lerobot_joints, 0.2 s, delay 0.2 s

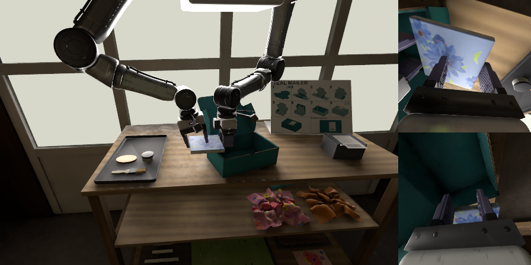R joints 10 5 -125 95 6 -86 42, -91 25 122, 0 -2 -100, -99 12 0, 45. L joints -23 43 -79 112 -15 -54 81, -81 139 132, -3 -23 -97, 12 97 -23, 62. Torso joints 689. Base. Camera -731 273 480, 88 -20 -43, -22 -97 -2
{"right_j1.pos": 10.3, "right_j2.pos": 4.5, "right_j3.pos": -125.1, "right_j4.pos": 94.5, "right_j5.pos": 6.4, "right_j6.pos": -85.9, "right_j7.pos": 41.6, "right_grip.pos": 48, "left_j1.pos": -23.4, "left_j2.pos": 42.8, "left_j3.pos": -79.4, "left_j4.pos": 111.8, "left_j5.pos": -15.1, "left_j6.pos": -54.3, "left_j7.pos": 80.8, "left_grip.pos": 66, "t1.pos": 689.2, "forward.pos": 0.0, "left.pos": 0.0, "turn_left.pos": 0.0}

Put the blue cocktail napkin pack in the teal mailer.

{"right_j1.pos": 10.3, "right_j2.pos": 4.3, "right_j3.pos": -125.1, "right_j4.pos": 94.5, "right_j5.pos": 6.3, "right_j6.pos": -85.6, "right_j7.pos": 41.3, "right_grip.pos": 48, "left_j1.pos": -23.4, "left_j2.pos": 42.6, "left_j3.pos": -79.4, "left_j4.pos": 111.9, "left_j5.pos": -15.2, "left_j6.pos": -53.6, "left_j7.pos": 80.9, "left_grip.pos": 63, "t1.pos": 689.2, "forward.pos": -1.5, "left.pos": -12.0, "turn_left.pos": -1.2}
